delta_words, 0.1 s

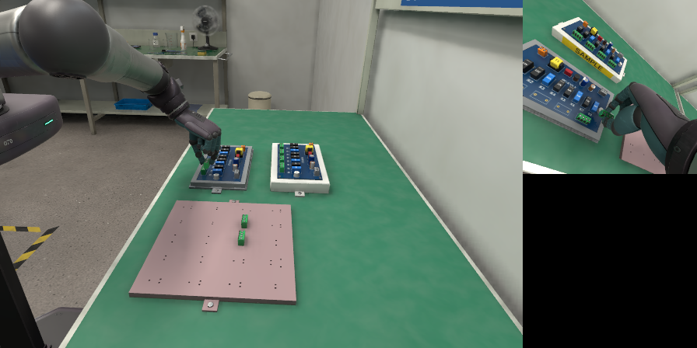R -132 361 799, 0 100 0, 100 0 -7, 1, tips 15 35 124, 16 57 125, 7 45 63, -10 42 56, -22 42 51. Base. Camera 422, 1 45 89, 100 -2 0

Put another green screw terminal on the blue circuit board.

R left 10 down 4 away 67 tipaway 0 close 1t501511497i502489496m500500500r500500500l501499500 B500500500
